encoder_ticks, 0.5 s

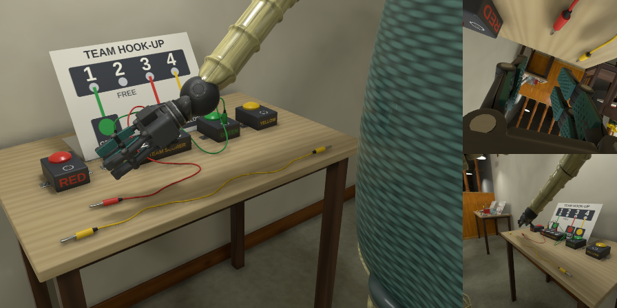R joints 109 7 53 111 -27 17 127, 607 330 105, 16 87 -47, -99 12 -11, 46. Torso joints 588. Camera -206 616 513, 73 -53 -43, -60 -80 -1
3293,2122,2650,3310,1746,2236,3488,46,588

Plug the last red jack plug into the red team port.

3198,2147,2678,3312,1751,2319,3493,46,590
